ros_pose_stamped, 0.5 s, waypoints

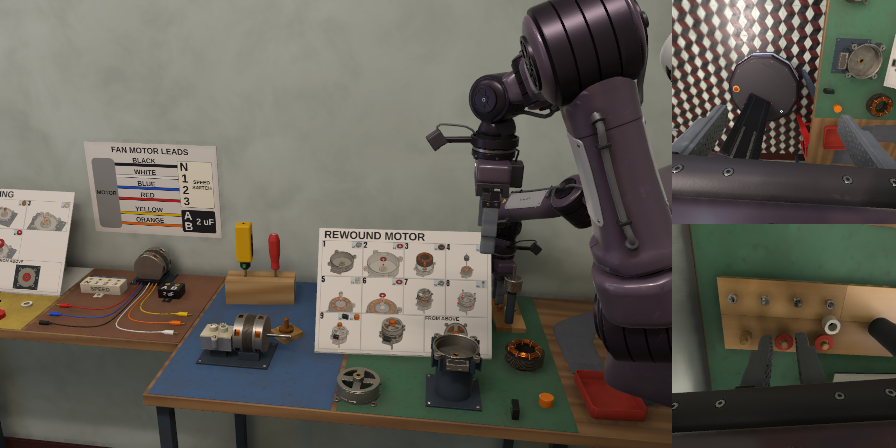R 522 -599 840, 0 0 -100, -61 80 0, 22. L 343 21 1263, 0 0 -100, 41 -91 0, 110. Base. Camera 20 895 1606, 54 -77 -35, -82 -57 0
right_pose: {position: {x: 0.5216, y: -0.5992, z: 0.8399}, orientation: {x: -0.319, y: 0.948, z: 0.001, w: 0.001}}
right_gripper: {position: 0.0224}
left_pose: {position: {x: 0.3428, y: 0.0207, z: 1.2627}, orientation: {x: -0.978, y: -0.208, z: 0.000, w: 0.002}}
left_gripper: {position: 0.1100}
base: {forward: 0.0000, left: 0.0000, turn_left: 0.000}

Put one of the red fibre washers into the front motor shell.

right_pose: {position: {x: 0.5211, y: -0.5987, z: 0.8384}, orientation: {x: -0.322, y: 0.947, z: 0.004, w: 0.000}}
left_pose: {position: {x: 0.3427, y: 0.0209, z: 1.2627}, orientation: {x: -0.979, y: -0.203, z: 0.000, w: 0.002}}
base: {forward: -0.0002, left: -0.0003, turn_left: 0.000}
